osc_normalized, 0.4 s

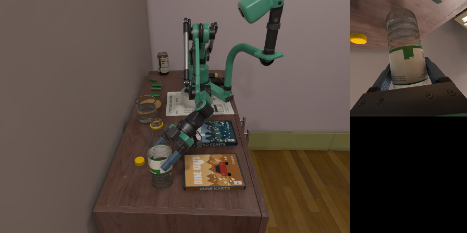R 362 340 92, 85 5 -53, -6 100 0, 59. Camera 555 783 527, -41 -74 -54, -86 51 -4

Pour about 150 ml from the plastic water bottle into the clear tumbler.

[0.001, -0.001, 0.000, 0.000, 0.002, -0.010, -0.99]
